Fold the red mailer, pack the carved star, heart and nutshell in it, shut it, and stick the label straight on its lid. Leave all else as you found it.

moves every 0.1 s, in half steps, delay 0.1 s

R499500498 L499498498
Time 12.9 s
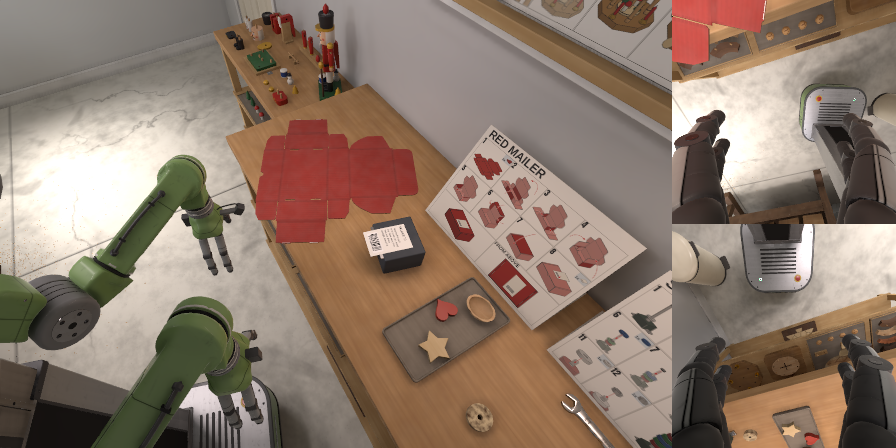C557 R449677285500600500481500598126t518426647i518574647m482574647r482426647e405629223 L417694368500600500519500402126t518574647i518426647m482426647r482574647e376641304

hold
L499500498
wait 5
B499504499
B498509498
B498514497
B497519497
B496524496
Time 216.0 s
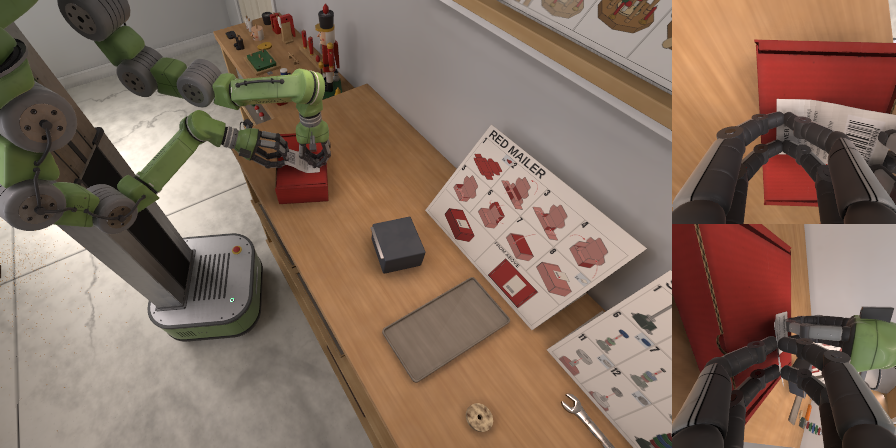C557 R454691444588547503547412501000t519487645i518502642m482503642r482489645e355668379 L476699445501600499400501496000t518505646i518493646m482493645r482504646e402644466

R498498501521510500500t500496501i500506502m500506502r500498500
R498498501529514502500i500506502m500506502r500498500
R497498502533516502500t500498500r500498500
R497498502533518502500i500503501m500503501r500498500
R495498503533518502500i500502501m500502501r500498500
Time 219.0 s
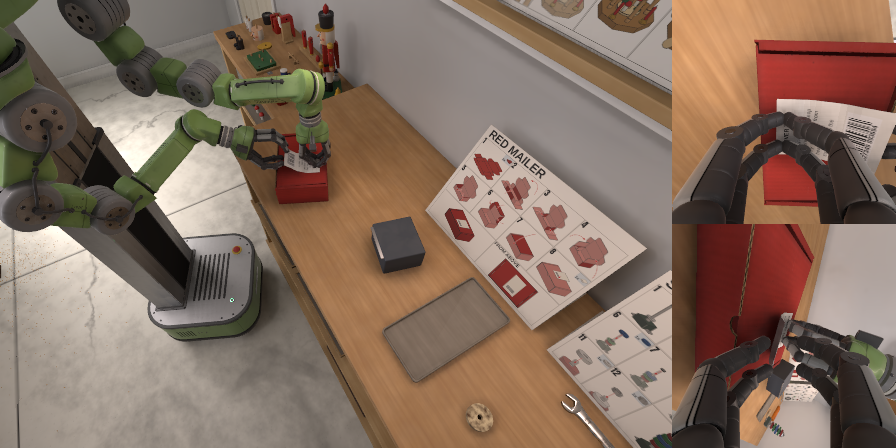C557 R451690444589546503542416535028t519478646i518522646m482522646r482478647e354668377 L476699445502600499400502496000t518505646i518493646m482493645r482504646e402644466

hold
R504502500498500501500
hold
R503502501500500500500
hold
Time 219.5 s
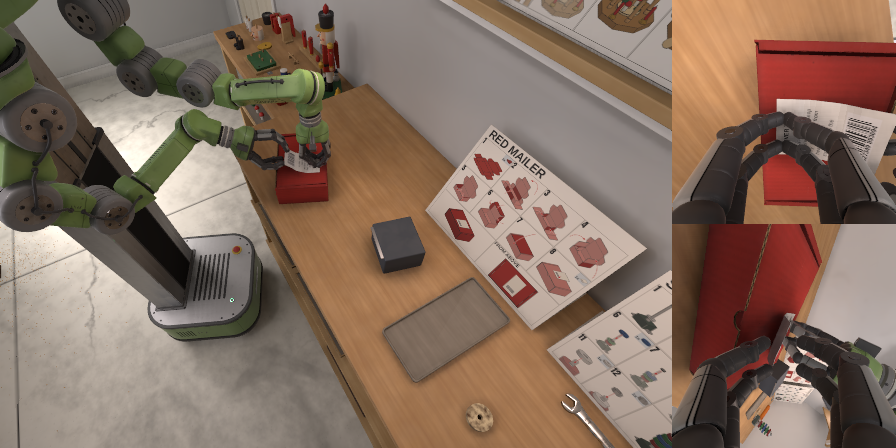C557 R451690444588547503541419542028t519478646i518522646m482522646r482478647e354667377 L476699445502600499400502496000t518505646i518493646m482493645r482504646e402644466

hold
hold
hold
R507504501
R510506501
R508504502
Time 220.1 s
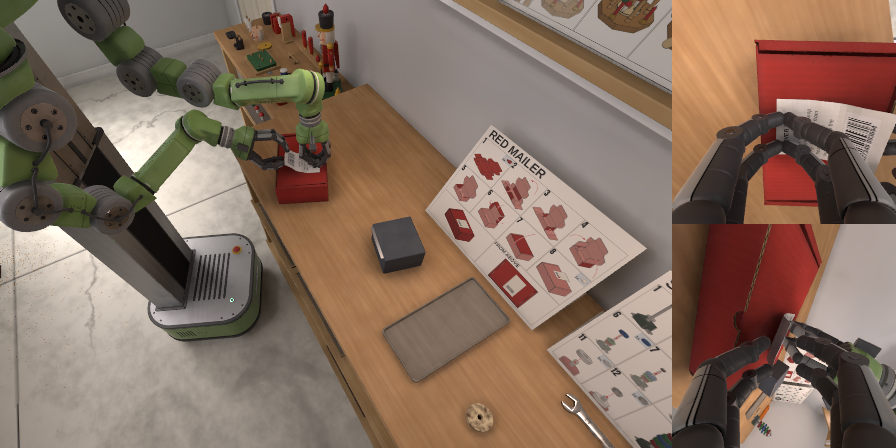C557 R451690444588546504541419542028t519478646i518522646m482522646r482478647e354667377 L476699445502600499400502496000t518505646i518493646m482493645r482504646e402644466

hold
hold
R502502499503502501500
R500502500507504501500
R498504501510506501500
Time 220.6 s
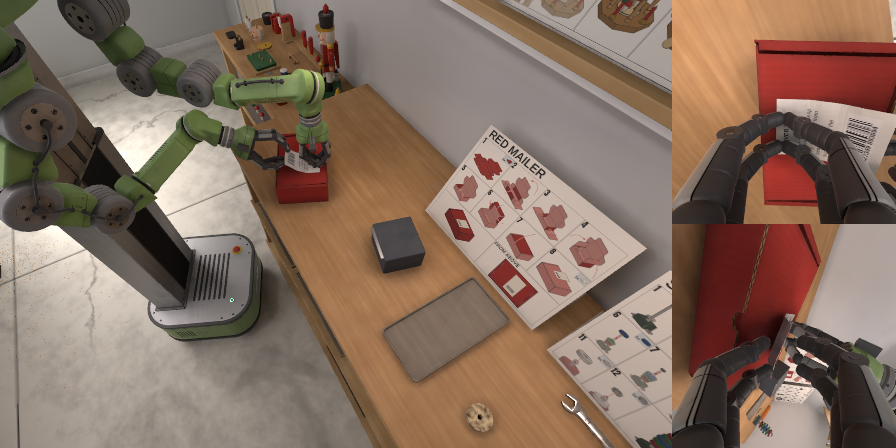C557 R451691444588546503541418540028t519478646i518522646m482522646r482478647e355667378 L476699445502600499400502496000t518505646i518493646m482493645r482504646e402644466

R497504499512506500500
R497502499513506502500
R496502500513506502500
R493500499514508501500
R490500499514508501500
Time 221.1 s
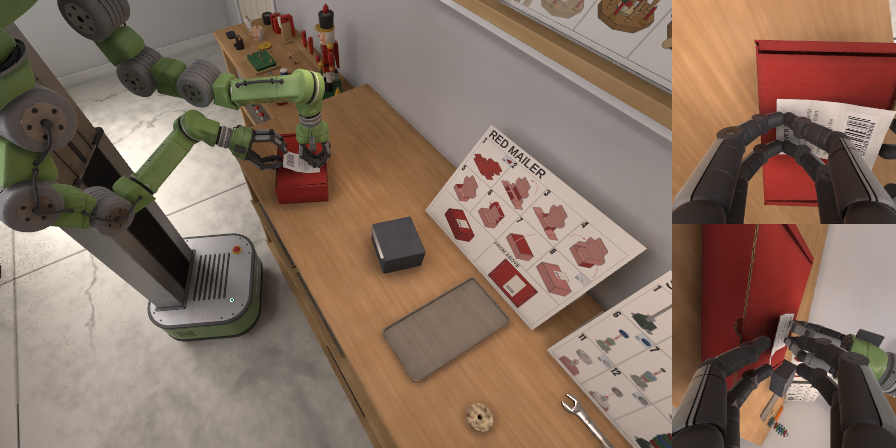C557 R450691444588547504544415530028t519478646i518522646m482522646r482478647e354668377 L476699445502600499400502496000t518505646i518493646m482493645r482504646e402644466

R490500499516508500500
R491502500514508501500
R496502500
R503500501503502501500
hold
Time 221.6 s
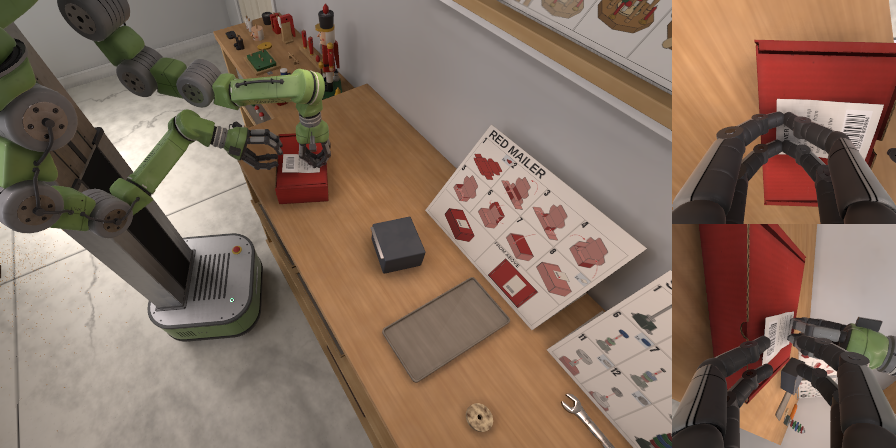C557 R446690444588547503545412516028t519478646i518522646m482522646r482478647e354668375 L476699445502600499400502496000t518505646i518493646m482493645r482504646e402644466

R504502500
R500504500503500501500
R488504500512506500500
R474508499521510500500
R461522499518508499500
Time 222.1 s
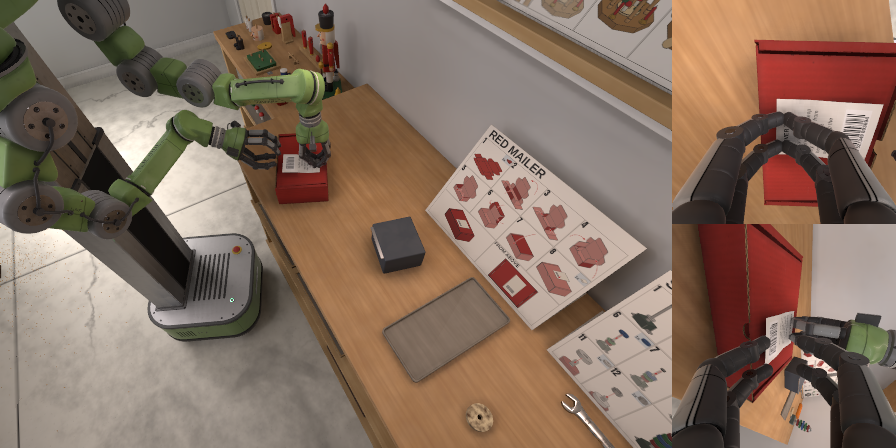C557 R444690444589546504546411509028t519478646i518522646m482522646r482478647e353668374 L476699445502600499400502496000t518505646i518493646m482493645r482504646e402644466

R457538497510506497500
R467552498501502495500
R482562501499500494500
R496568500500500496500
R506566499501500497500
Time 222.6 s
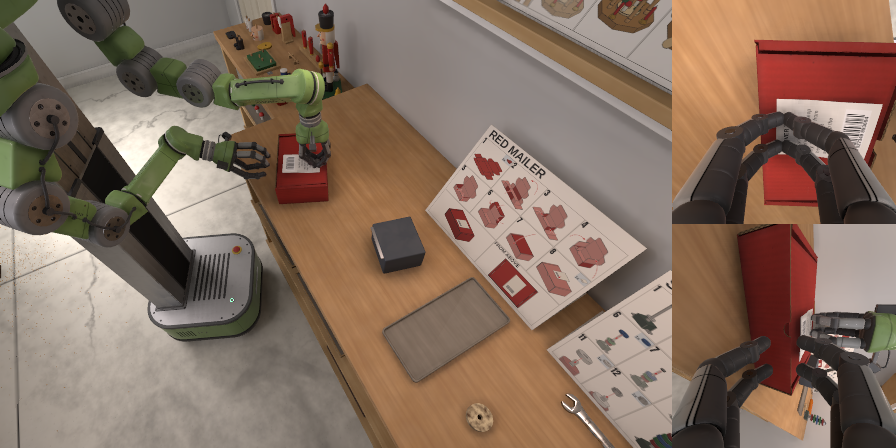C557 R435703443591542503542409502028t519478646i518522646m482522646r482478647e353670369 L476699445502600499400502496000t518505646i518493646m482492645r482504646e402644466

R519546501501500497500
R529522502
R522508502
hold
hold
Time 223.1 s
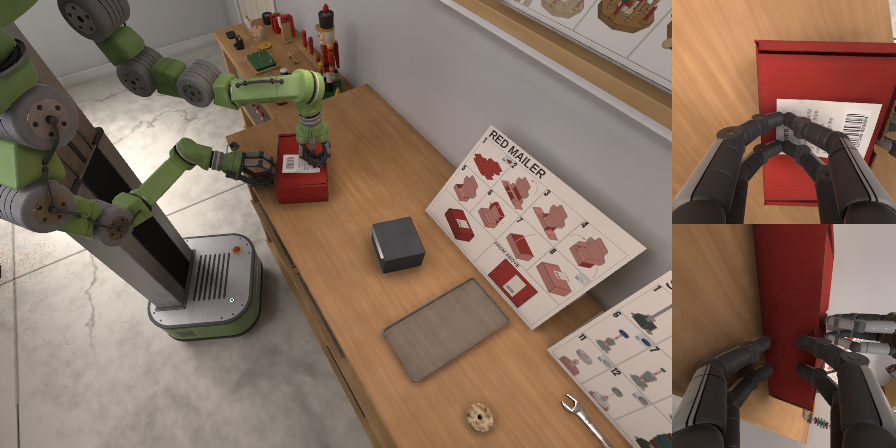C557 R439711444592540503540408501028t519478646i518522646m482522646r482478647e353672372 L476699445502600499400502496000t518505646i518493646m482492645r482504646e402644466

hold
L492534502
L479526500
L466520501
L459516500i500509497
Ri500501501m500501501 L454514501
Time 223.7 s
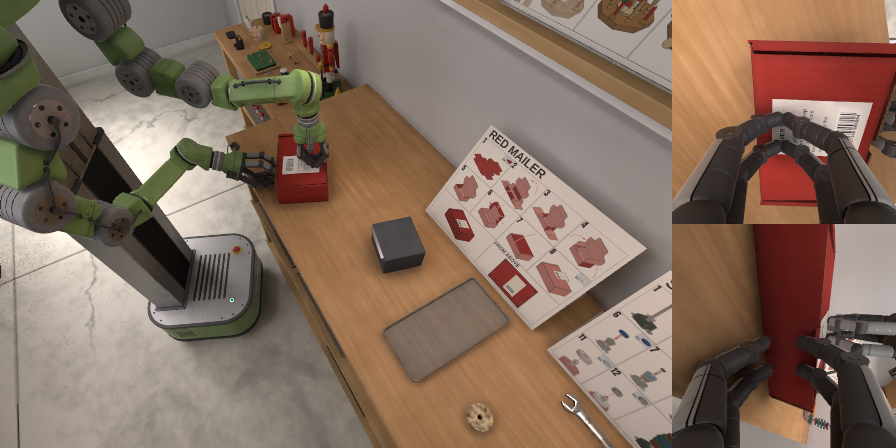C557 R439711444591540503540409501028t519478646i518522646m482521646r482478647e353672371 L474699445502600499400502496000t518504646i518492646m482492646r482503646e399645466

L454512501
L456512500
Ri500501501 L458510499
L461510499
Rm500502501 L461510499
